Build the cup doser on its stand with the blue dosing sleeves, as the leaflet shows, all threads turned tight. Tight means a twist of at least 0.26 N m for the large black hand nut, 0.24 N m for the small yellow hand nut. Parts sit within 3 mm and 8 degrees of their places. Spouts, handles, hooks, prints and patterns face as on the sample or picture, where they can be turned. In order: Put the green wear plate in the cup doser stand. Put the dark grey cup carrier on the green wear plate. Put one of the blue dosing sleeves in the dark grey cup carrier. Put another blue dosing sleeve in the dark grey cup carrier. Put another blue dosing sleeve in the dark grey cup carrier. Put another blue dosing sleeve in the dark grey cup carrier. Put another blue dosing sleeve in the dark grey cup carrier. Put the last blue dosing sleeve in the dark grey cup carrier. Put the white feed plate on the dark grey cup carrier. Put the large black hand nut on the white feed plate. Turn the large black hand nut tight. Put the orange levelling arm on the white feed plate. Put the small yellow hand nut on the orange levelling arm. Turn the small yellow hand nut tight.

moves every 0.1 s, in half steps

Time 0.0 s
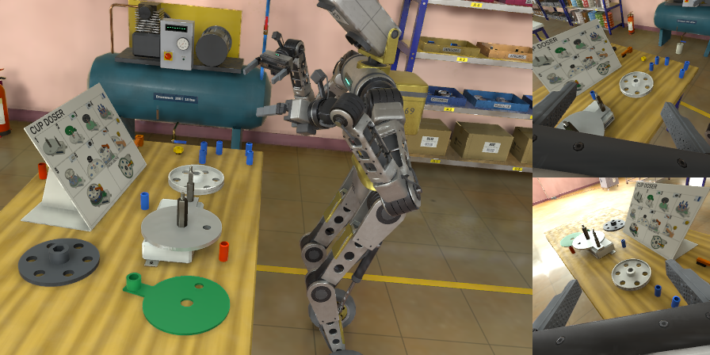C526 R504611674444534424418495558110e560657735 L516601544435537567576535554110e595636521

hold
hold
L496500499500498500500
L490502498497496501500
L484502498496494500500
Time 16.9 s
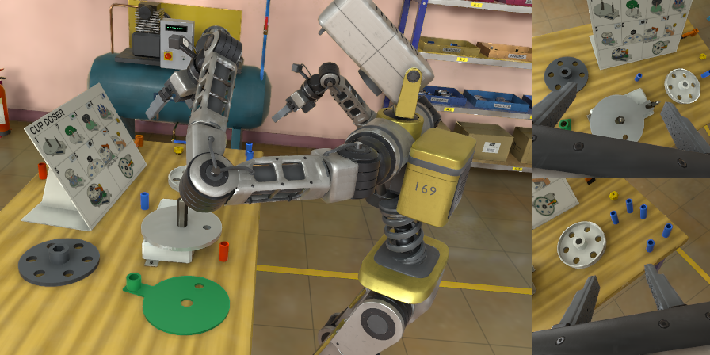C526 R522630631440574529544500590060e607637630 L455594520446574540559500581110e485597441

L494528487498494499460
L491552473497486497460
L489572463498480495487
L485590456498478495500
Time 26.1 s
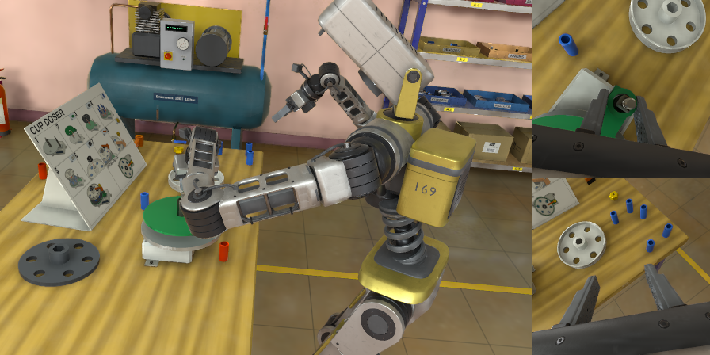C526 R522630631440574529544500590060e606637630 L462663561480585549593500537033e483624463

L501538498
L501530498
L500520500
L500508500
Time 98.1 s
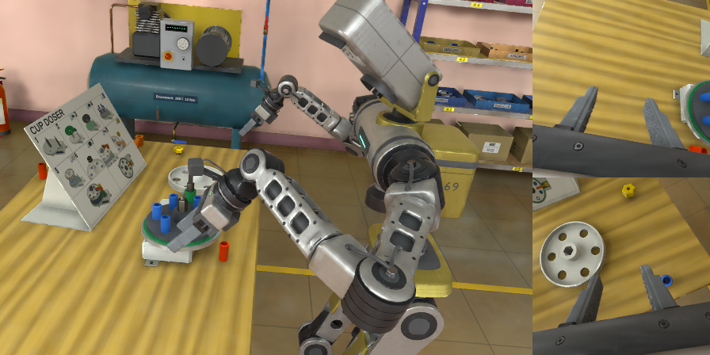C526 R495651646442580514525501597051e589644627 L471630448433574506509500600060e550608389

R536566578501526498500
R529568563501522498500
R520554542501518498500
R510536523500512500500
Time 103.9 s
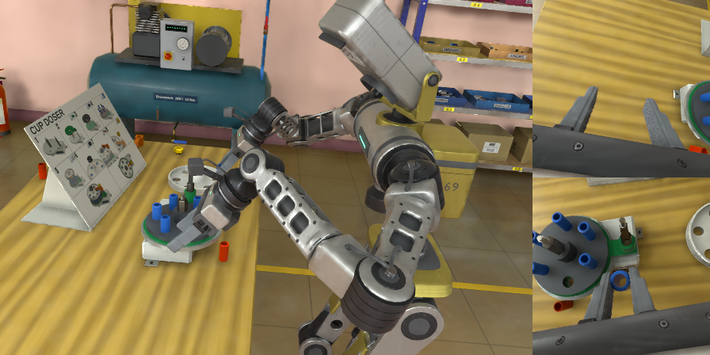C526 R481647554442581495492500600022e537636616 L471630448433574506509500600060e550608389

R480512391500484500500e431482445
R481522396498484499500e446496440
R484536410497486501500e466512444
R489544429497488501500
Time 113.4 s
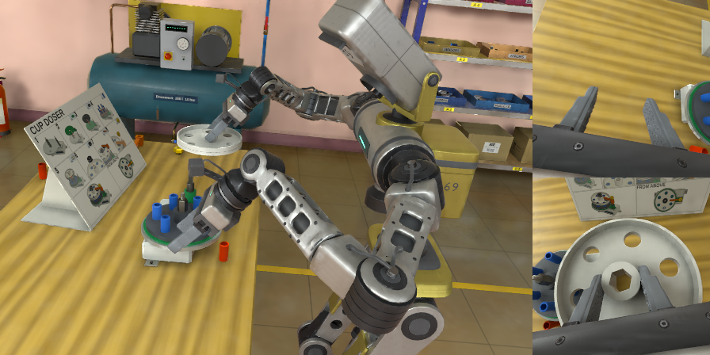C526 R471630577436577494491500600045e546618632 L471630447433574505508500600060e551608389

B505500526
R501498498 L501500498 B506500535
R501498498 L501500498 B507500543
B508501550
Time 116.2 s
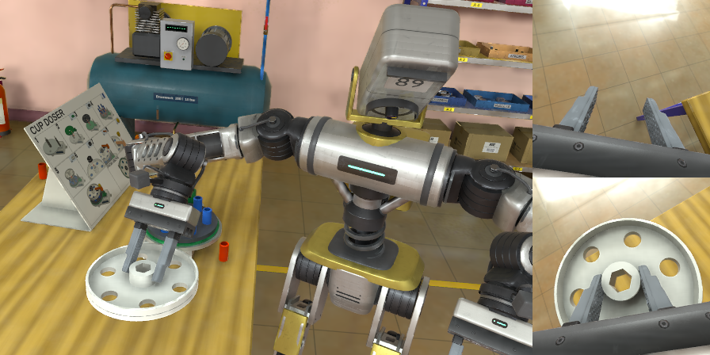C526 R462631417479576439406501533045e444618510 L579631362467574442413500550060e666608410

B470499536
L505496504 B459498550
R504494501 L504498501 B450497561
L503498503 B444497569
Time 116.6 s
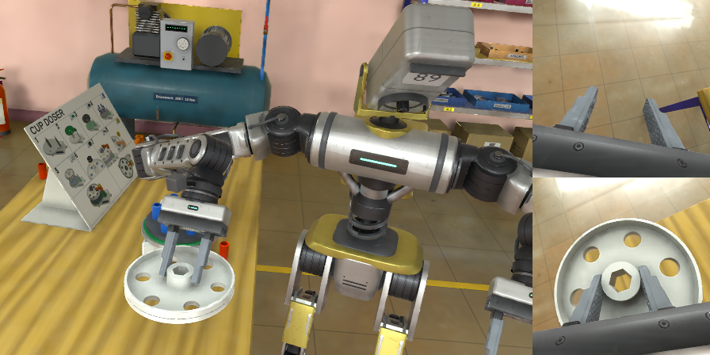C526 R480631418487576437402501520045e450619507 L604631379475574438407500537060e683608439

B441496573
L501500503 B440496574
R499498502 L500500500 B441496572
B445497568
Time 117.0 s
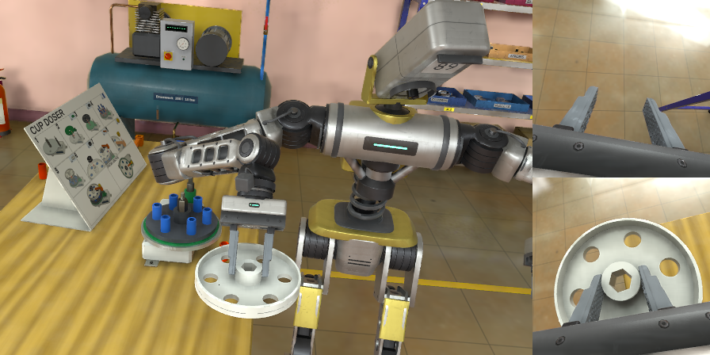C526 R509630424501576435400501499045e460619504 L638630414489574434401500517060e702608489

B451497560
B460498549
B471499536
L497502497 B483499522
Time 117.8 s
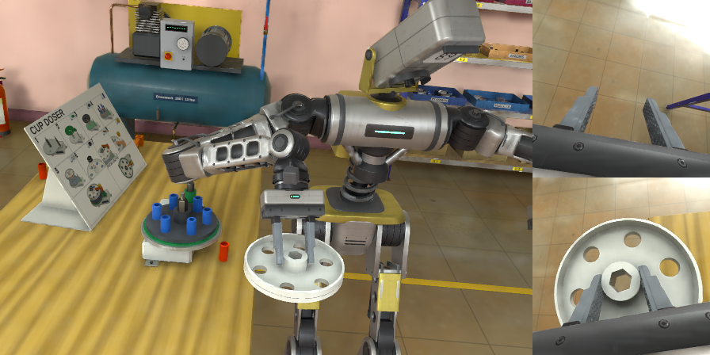C526 R525631437510577436401501485045e465619511 L654631444498575433400500503060e708608528

B459502453
R496496505500502500500 L495498502 B449503443
B442503434
B437504428
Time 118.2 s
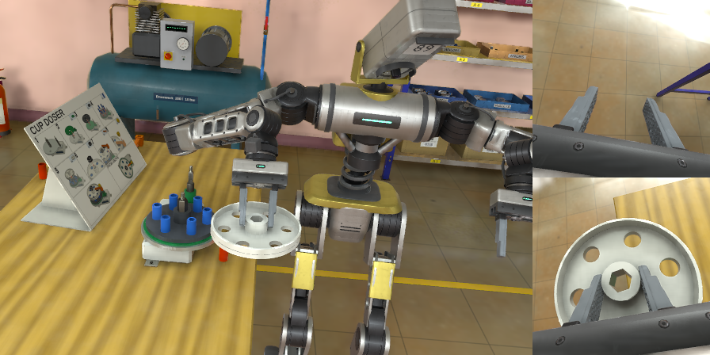C526 R505630469499577436400501502045e458618551 L634631455488574434402500519060e700608528

R499496504 L499498502 B434505425
B433505424
R502496501499500502500 B435504424
B439504428
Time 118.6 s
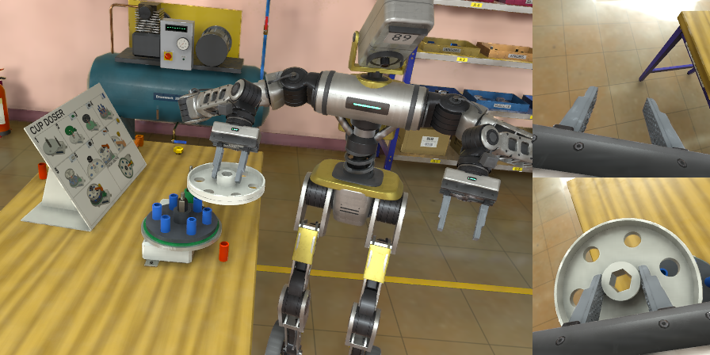C526 R487630518485576437403500524045e460618607 L610630475473574439408500540060e691608530

B444504434
B450503443
R503498499 L503500499 B459502453
L503500499 B470501465
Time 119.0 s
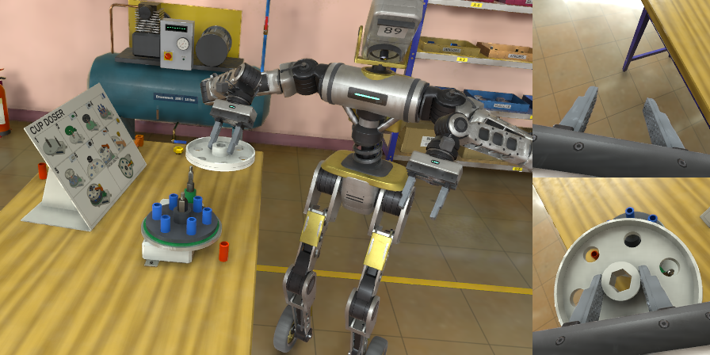C526 R482630557474576441409500541045e470618649 L595630493463574444417500556060e684608533

R501500496 B481501478
R502500494 B493500489
R502498494 L503502497 B508500488
B524499475
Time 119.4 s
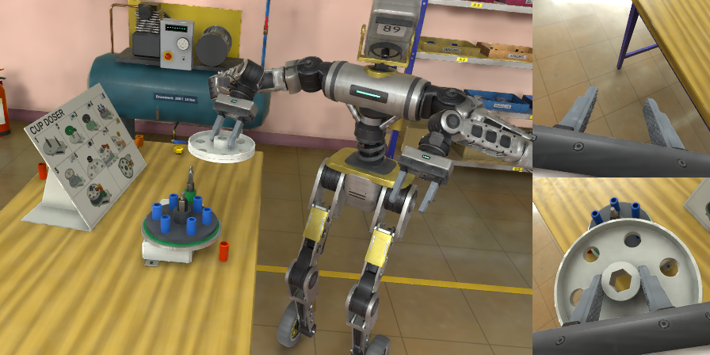C526 R481630566471576442411500545045e474619658 L591630497460574446420500560060e682608533

R496500499 L495504496 B539498457
B549497443
R495500502 L496502500 B554497436
L497500501 B553497437
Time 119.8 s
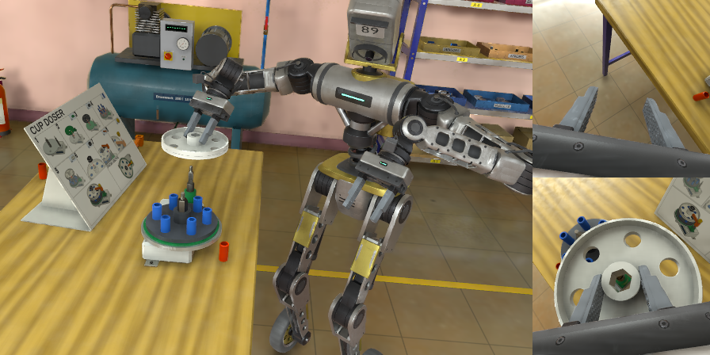C526 R463630568464576447417500556045e467618662 L563631485453574452428500570060e654608506

L499498502 B545498446
B533499460
R506494502 L506496502 B517499479
R506494500 L508496501
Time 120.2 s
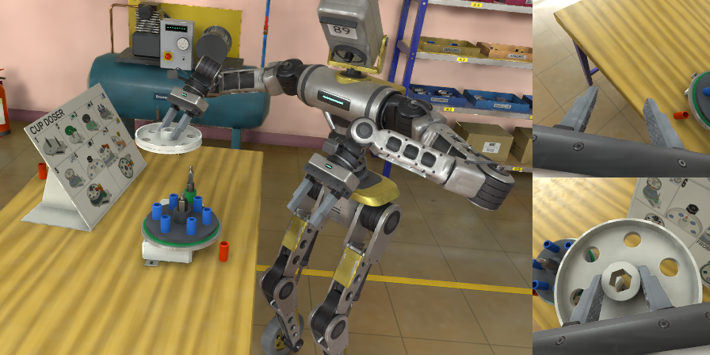C526 R443631574456577453427500568045e463618666 L530631477447575459439500579060e628608487

hold
R504496500
R501498498
hold
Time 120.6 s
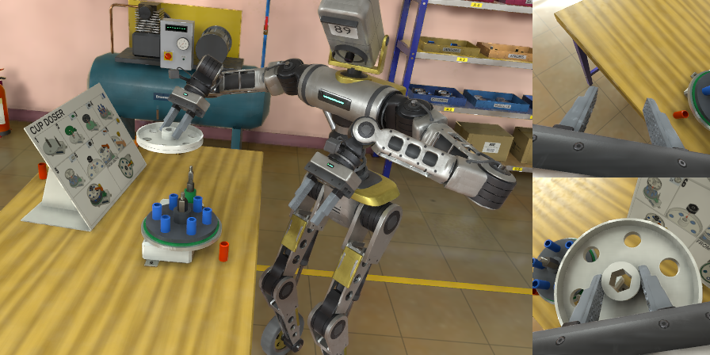C526 R445630574456576453427500568045e463619665 L532630478447574459439500579060e629608488

hold
R503498499
R505500487500496500500
R512504470500490500500
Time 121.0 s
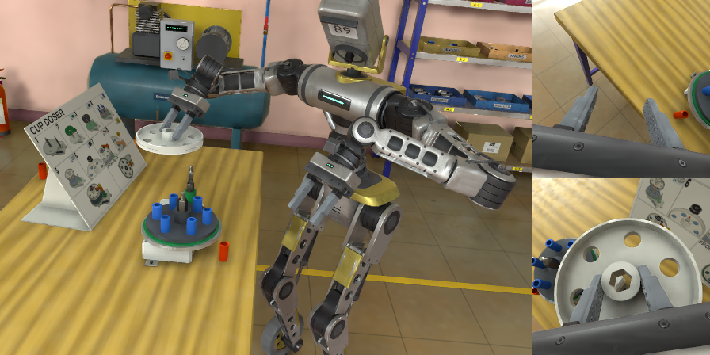C526 R445631572457577452425500566045e463619664 L531630478447574459439500579060e629608488

R520508443500480500500
R528510418499472502500
R533512399499466502500
R538514392500464500500
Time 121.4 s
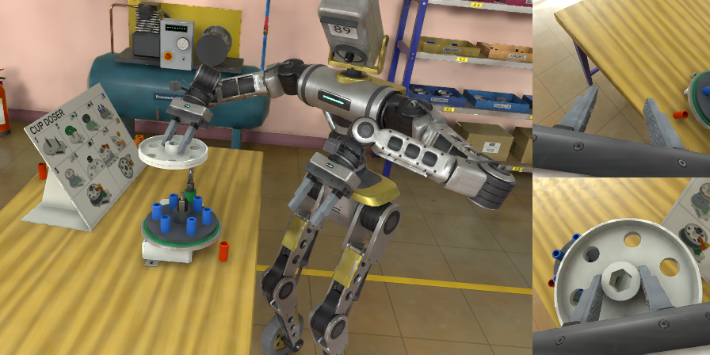C526 R451634554468577444413500549045e461623651 L531630478447574459439500579060e629608488

R538516391500462500500
R540516393497462501500
R537520401497466501500
R532524412498468499500
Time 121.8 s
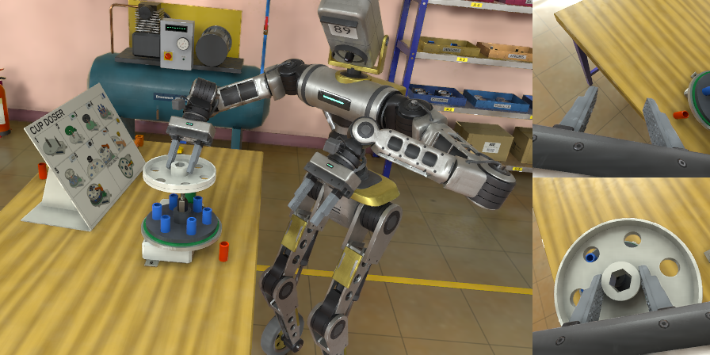C526 R459639532484577438403499525045e462627633 L531630478447574459439500579060e629608488

R523522436500476500500
R514516465500486500500
R505508487
R501500496498498499500
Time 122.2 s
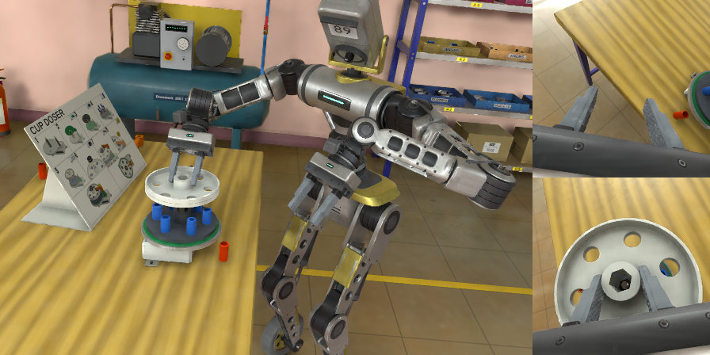C526 R462642525490577437401500515045e463628626 L531630478447574459439500579060e629608488

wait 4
R501496503
hold
hold
hold
R499508502
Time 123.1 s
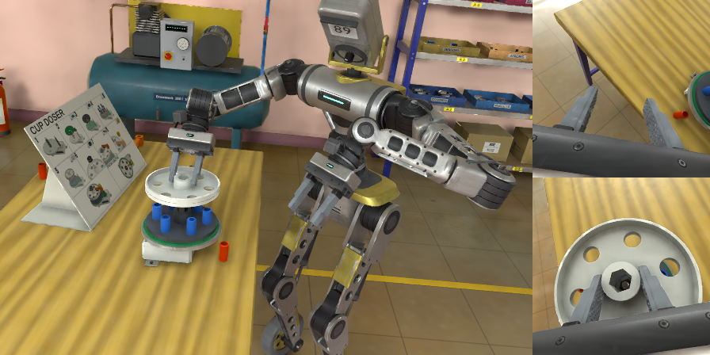C526 R462642525490576436401500515045e463628626 L531630478447574459439500579060e629608488

R501520503
R501534503
R500540500
R500542500
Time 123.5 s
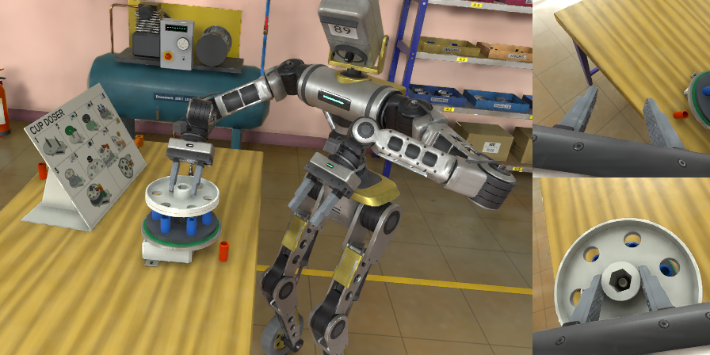C526 R462650525490576436401500515045e464631628 L531630478447574459439500579060e629608488

R500536500
R502532501
R502526501
R499516502
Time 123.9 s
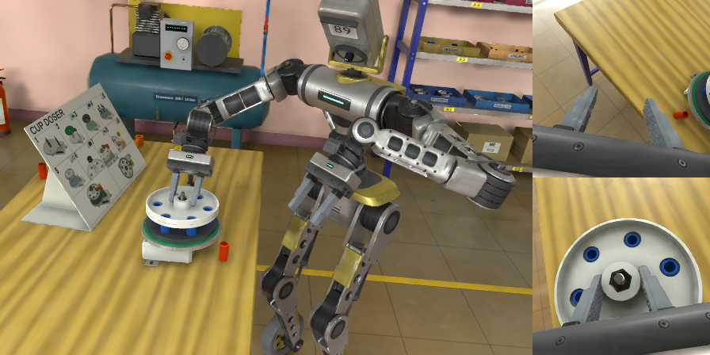C526 R462657525490576436401500515045e466634629 L531630478447574459439500579060e629608488

hold
hold
R500502500500500500515
hold
hold
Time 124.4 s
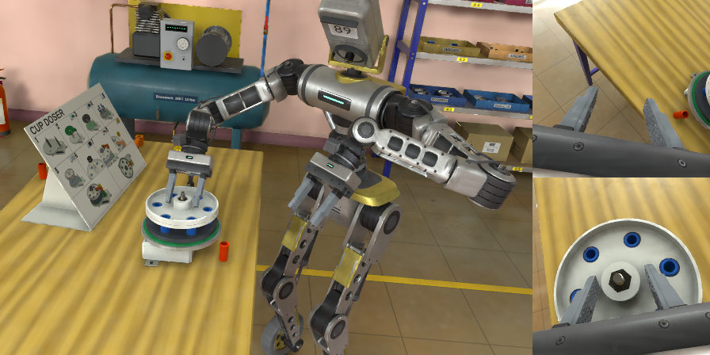C526 R462657525490576436401500515060e466634630 L531630478447574459439500579060e629608488

hold
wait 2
R500488500
R502472501
R505450498500502500500
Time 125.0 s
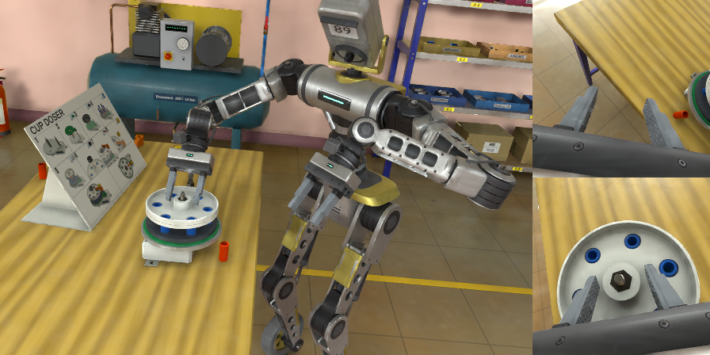C526 R462654525490576436401500515060e465633629 L531630478447574459439500579060e629608488

R513434494500504500500
R528418489500508500500
R540410492499512502500
R546406503497514501500
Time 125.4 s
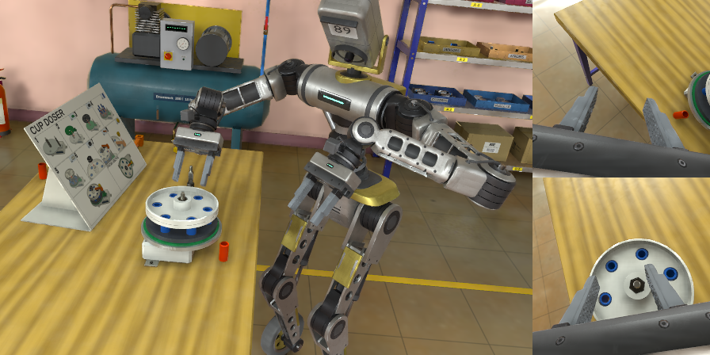C526 R467638524486576436402500521060e464627623 L531630478447574459439500579060e629608488

R543408521497516501500
R531414547498516499500
R517422567498516499500
R500436584497516501500
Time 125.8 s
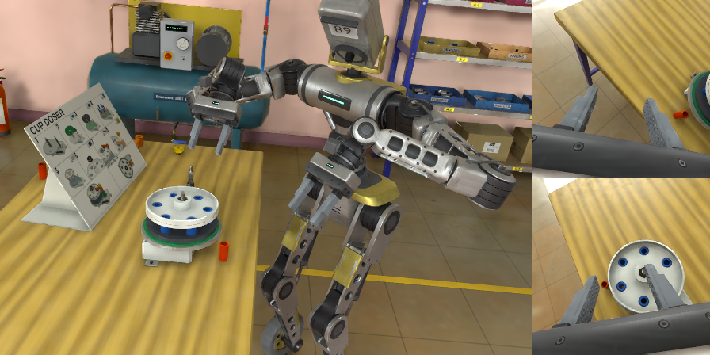C526 R474619533479575437405500532060e462619621 L531630478447574459439500579060e629608488

R487448594497516501500
R476460600500516500500
R469468602500516500519e485470589
R463476601498516499500e491470606
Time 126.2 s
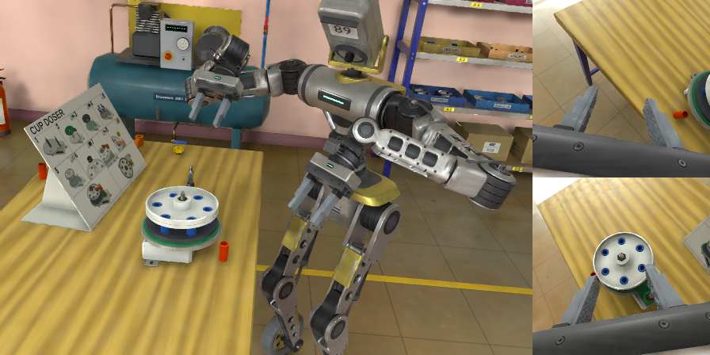C526 R470610553471573439410500543063e458614636 L531630478447574459439500579060e629608488

R457482604497516501500
R454488602499516502500
R453490600500516500500
R449494598500518500500
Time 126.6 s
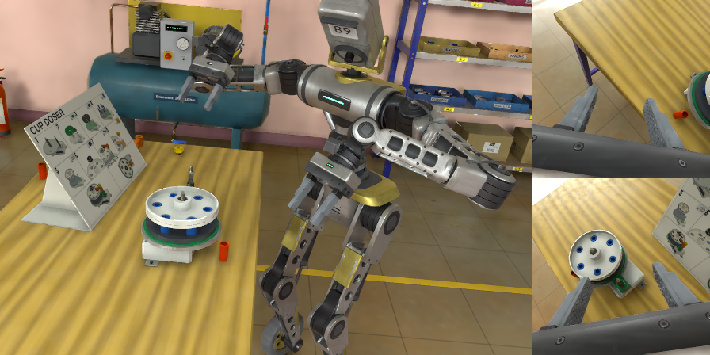C526 R460607575463572442416500554079e460611660 L531630478447574459439500579060e629608488

R447496597499518502500
R451500588499516502500
R456502579499514502500
R456502573499512502500
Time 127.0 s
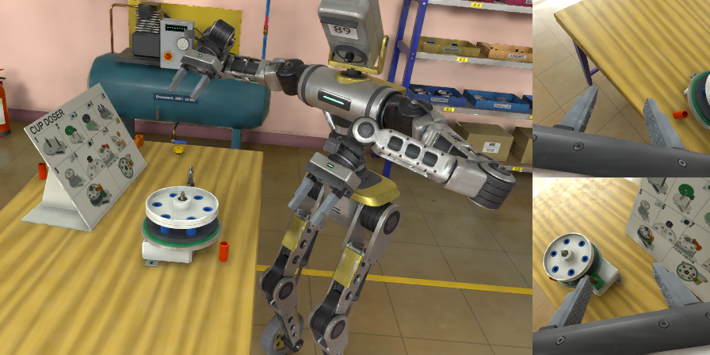C526 R450606593456571446423500563079e472603686 L531630478447574459439500579060e629608488

R454504574499512502500e611386601
R452504580499514502500
R444506588497518501500
R438510592497518501500
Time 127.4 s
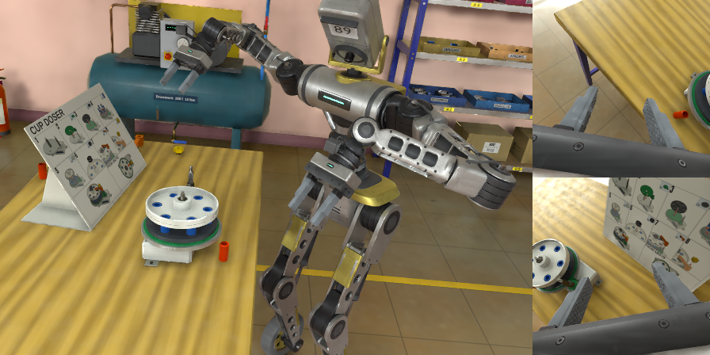C526 R439608610449570450430500571079e494583703 L531630478447574459439500579060e629608488

R436514593497518503500
R436518591499520504500
R435522590499520502500
R433524588499518502500
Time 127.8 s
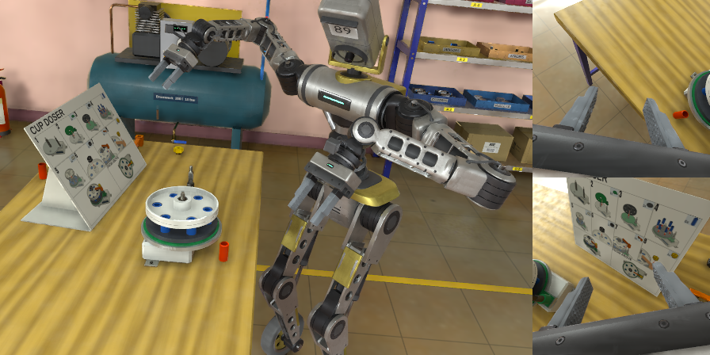C526 R425611629442569456440500580079e505579707 L531630478447574459439500579060e629608488

R432526585499518502500
R432530585499520502500
R431534583499520502500
R428538579500520504500
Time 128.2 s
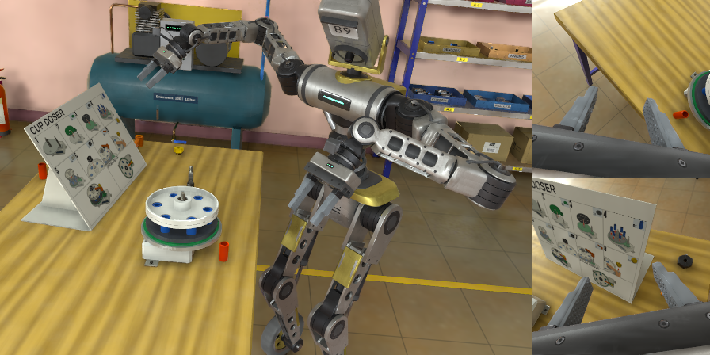C526 R410617647436567464451501587079e505579707 L531630478447574459439500579060e629608488

R428542575500520504500e477520498
R429546571499520502500e470524495
R429552567499520502500
R428558562499520502500
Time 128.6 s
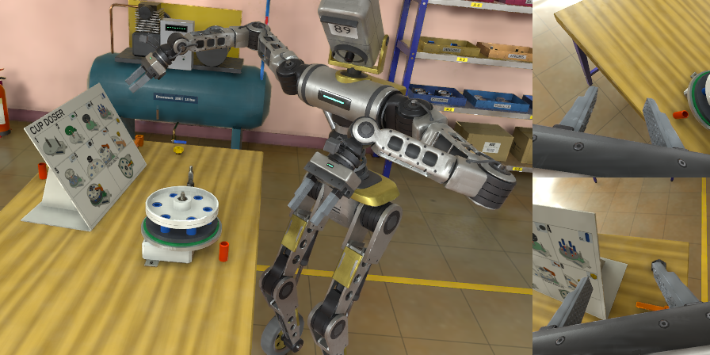C526 R395627663430566473464500593079e499583706 L531630478447574459439500579060e629608488

R429566554499520504500
R430572548500520504500
R433580538500520504500
R437586529499520504500
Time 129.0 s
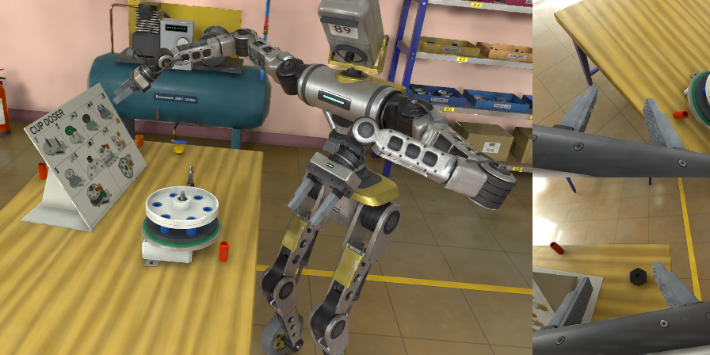C526 R380642673425564483478500598079e488590701 L531630478447574459439500579060e629608488

R444592517499522502500
R451596509499522502500
R463594503500520504500
R473588498500518504500
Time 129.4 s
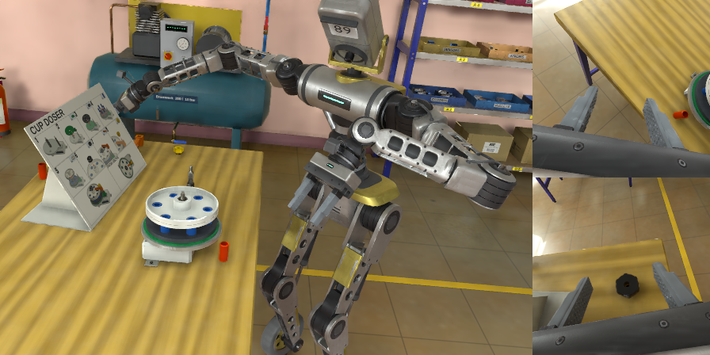C526 R369662676422562495493500600079e478601693 L531630478447574459439500579060e629608488

R483566495499512502500
R490542498499508502500
R496520500
R499506497500502500500
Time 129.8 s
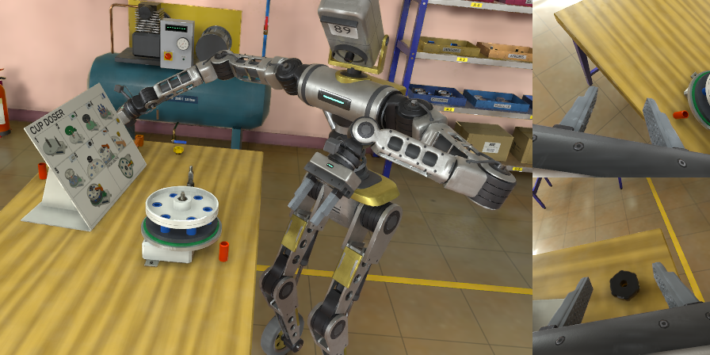C526 R367672676421561500499500600079e474607688 L531630478447574459439500579060e629608488

hold
hold
R500500500
hold
R497506501500500500494
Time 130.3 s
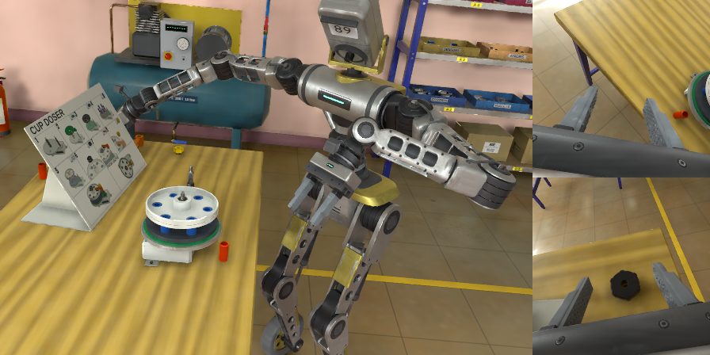C526 R367672675421561500500500600079e474607688 L531630478447574459439500579060e629608488

R494516500500498500500
R490530498500494500492
R486548499500492500500
R486552499500494500500
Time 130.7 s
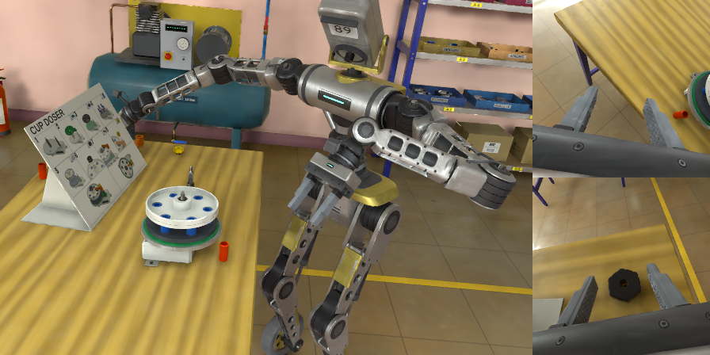C526 R365679675421562497496500600065e472611684 L531630478447574459439500579060e629608488

R492542499
R499526502
hold
hold
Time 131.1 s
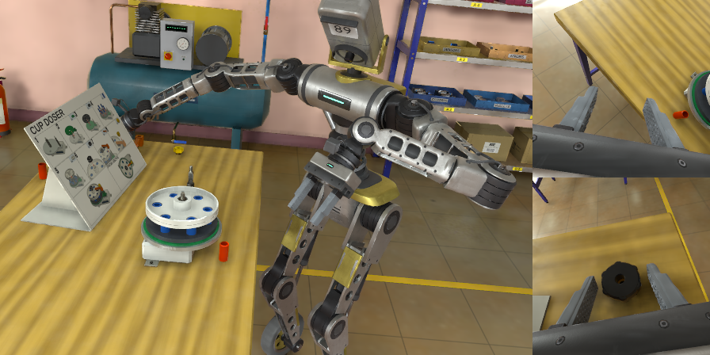C526 R364685675421561496495500600065e470616680 L531630478447574459439500579060e629608488

R498500499500500500460
R498498499500500500460
R500498500500500500460
R499498502500500500490
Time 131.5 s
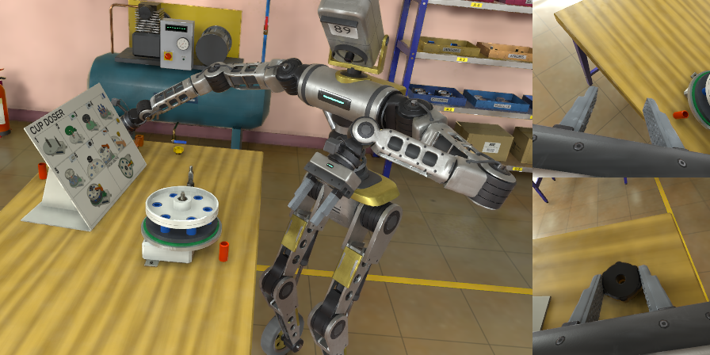C526 R364685675421562496495500600045e470616680 L531630478447574459439500579060e629608488

R500500500500500500490
R500500500500500500490
hold
hold
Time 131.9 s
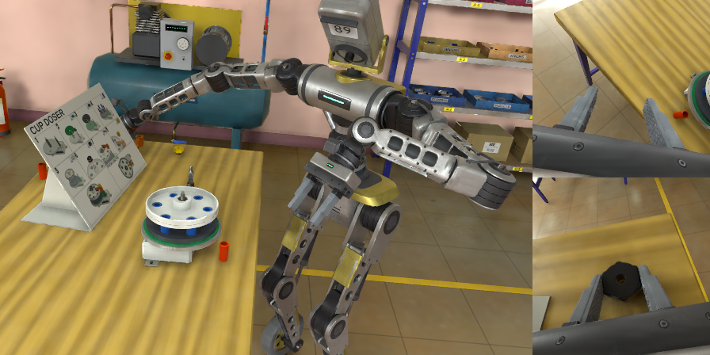C526 R364685675421562496495500600045e470616680 L531630478447574459439500579060e629608488

R500500500
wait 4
R501502498
R499502497
hold
hold
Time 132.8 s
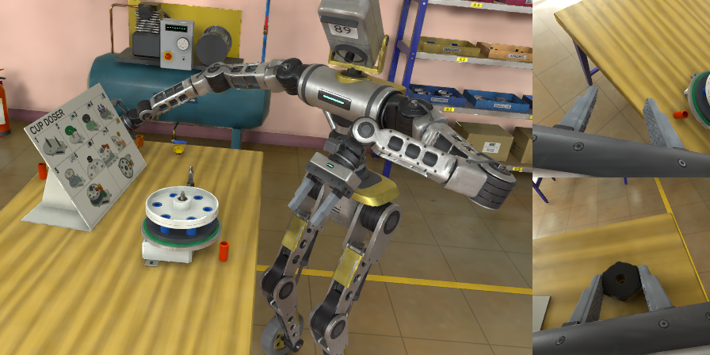C526 R364685675421561496495500600045e470616680 L531630478447574459439500579060e629608488

hold
hold
Re507510505
hold
Re509516506
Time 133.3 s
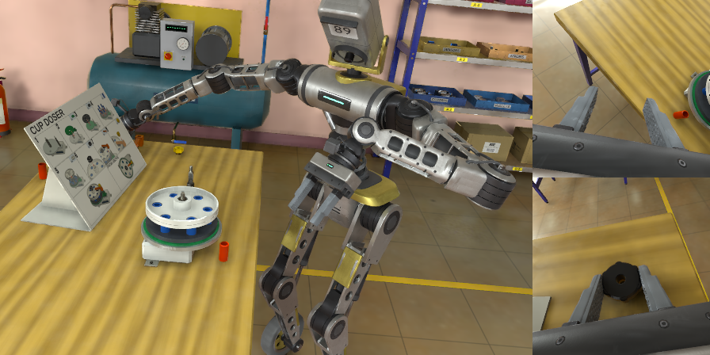C526 R364685675421561496495500600045e471617681 L531630478447574459439500579060e629608488

Re509518504
Re509520504
Re508518501
Re508520501
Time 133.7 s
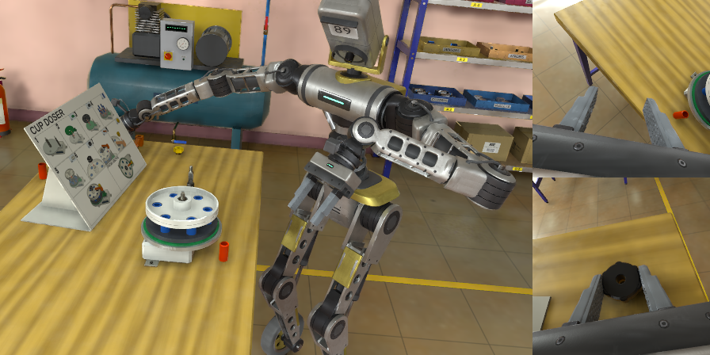C526 R364685675421561496495500600045e473621681 L531630478447574459439500579060e629608488

Re508520501
Re509522499
Re510524497
Re510524497
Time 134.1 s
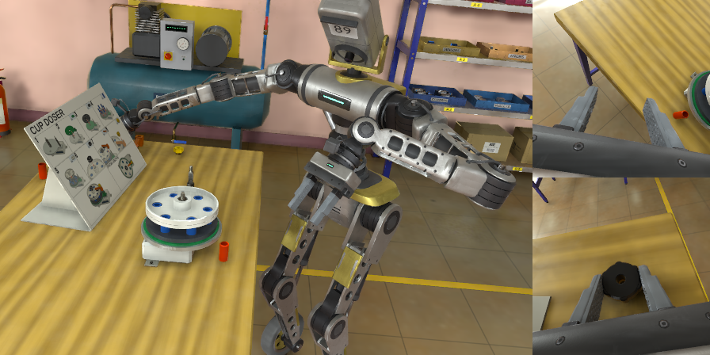C526 R364685675421562496495500600045e474626681 L531630478447574459439500579060e629608488

Re509526495
Re510528491
Re509528488
Re507528488
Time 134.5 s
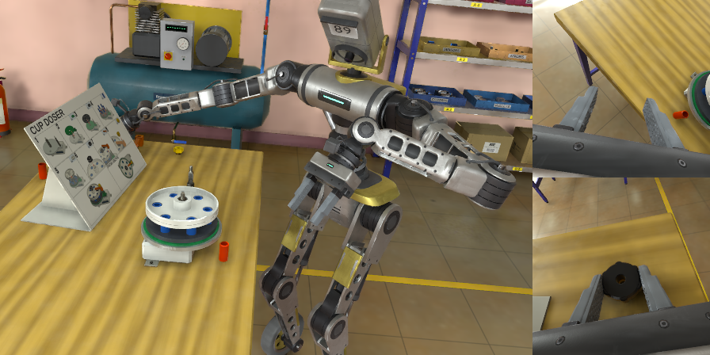C526 R364685675421562496495500600045e476631680 L531630478447574459439500579060e629608488

Re508528486
Re507530483
Re506530479
Re503528475
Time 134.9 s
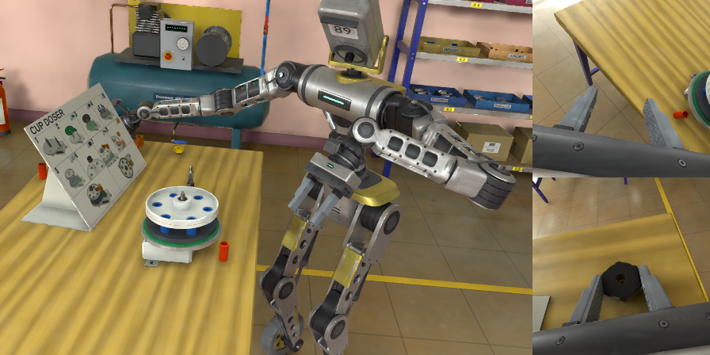C526 R364685675421561496495500600045e478638676 L531630478447574459439500579060e629608488

Re501524475
hold
hold
hold
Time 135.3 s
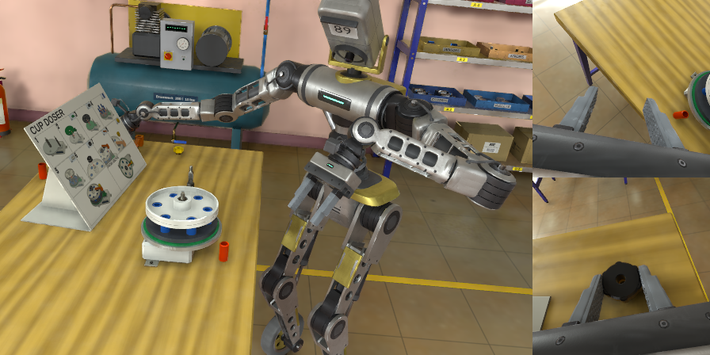C526 R364685675421561496495500600045e478641673 L531630478447574459439500579060e629608488

R502488501498498499500
R507474503e511502515
R528460506500496500500e531506536
R551456507500492500500e553508557
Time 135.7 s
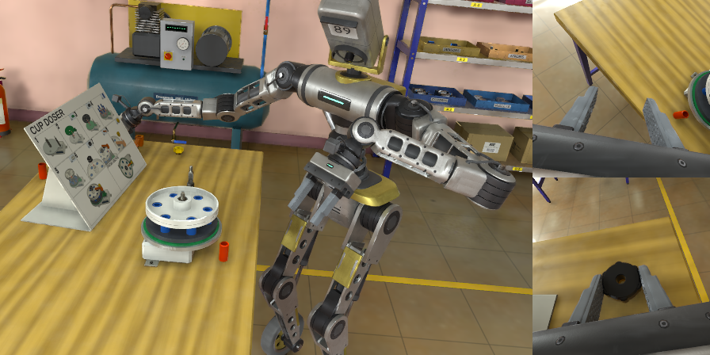C526 R366680676422562495493500600045e481641677 L531630478447574459439500579060e629608488

R574452499500488500500e574508570
R591452486500486500500e584512565
R597452471500484500500e585514551
R595454460500484500500
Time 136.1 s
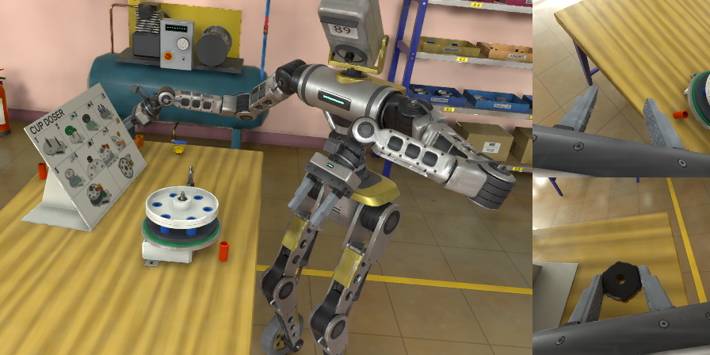C526 R384670673422562488484500599045e498644690 L531630478447574459439500579060e629608488

R591458448498484499500
R587460437498484499500
R582462427500484500500
R576464420500484500500
